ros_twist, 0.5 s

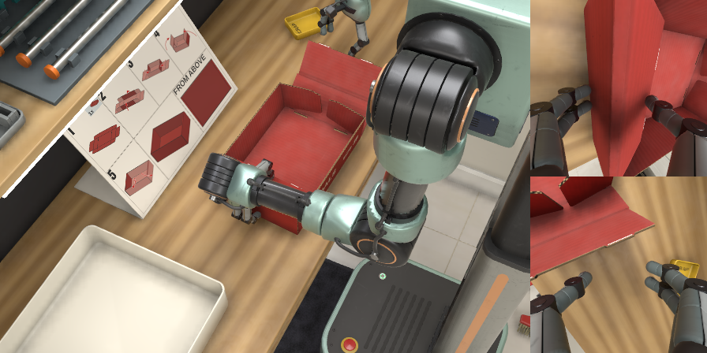R 404 -314 120, 21 11 -97, 91 -38 16, 70, tips 0 -44 144, 12 43 145, -12 43 145. L 391 110 49, -2 -47 -88, -4 -88 47, 70, tips 0 44 144, 12 -43 145, -12 -43 145. Base. Camera -25 732 1202, 31 -48 -82, -88 -47 -5

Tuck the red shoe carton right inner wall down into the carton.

right_twist: {linear: {x: 0.001, y: 0.049, z: 0.007}, angular: {x: 0.27, y: 0.15, z: -0.55}}
right_gripper: {position: 0.070}
right_thumb: {thumb_x: 0.000, thumb_y: 0.000, thumb_z: 0.000}
right_index: {index_x: 0.000, index_y: 0.000, index_z: 0.000}
right_middle: {middle_x: 0.000, middle_y: 0.000, middle_z: 0.000}
left_twist: {linear: {x: 0.000, y: 0.000, z: 0.000}, angular: {x: 0.00, y: 0.00, z: 0.00}}
left_gripper: {position: 0.068}
left_thumb: {thumb_x: 0.000, thumb_y: 0.000, thumb_z: 0.000}
left_index: {index_x: 0.000, index_y: 0.000, index_z: 0.000}
left_middle: {middle_x: 0.000, middle_y: 0.000, middle_z: 0.000}
cmd_vel: {linear: {x: 0.000, y: 0.000}, angular: {z: 0.000}}
